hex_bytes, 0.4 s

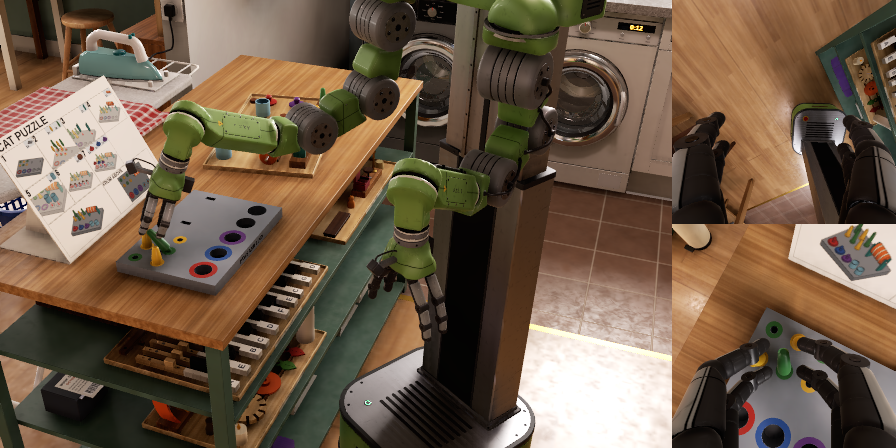R -389 920 1473, -37 93 -5, -13 0 99, 29, tips 18 -23 147, 18 23 146, -18 22 146, -18 -22 146. L 131 889 1147, 0 100 0, -59 0 81, 126, tips 18 74 147, 18 -74 147, -18 -74 147, -18 74 147. Base. Camera 1016, 0 53 85, 100 -1 0

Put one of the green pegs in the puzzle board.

83A8028E17FD6DD805C27800800800800800800800800800800800800800800800800800800000800800800800800800800800800800800800800800800
